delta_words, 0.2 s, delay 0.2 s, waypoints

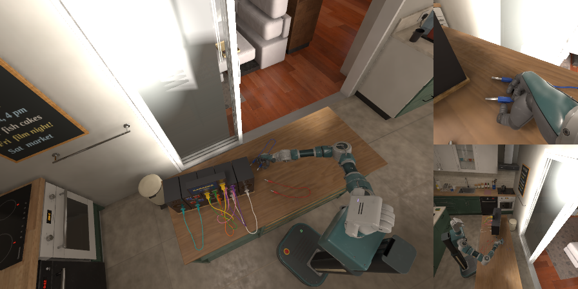R 130 1364 635, -43 84 -34, -63 -1 78, 14, tips 17 27 107, 17 68 108, 6 44 74, -10 40 66, -21 39 60. Base. Camera 2213, -12 84 53, 99 14 0

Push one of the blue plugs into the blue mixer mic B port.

R down 1 tipnear 1 close 10t500505500i501490500m500500499r500500500l500500500 B500500500
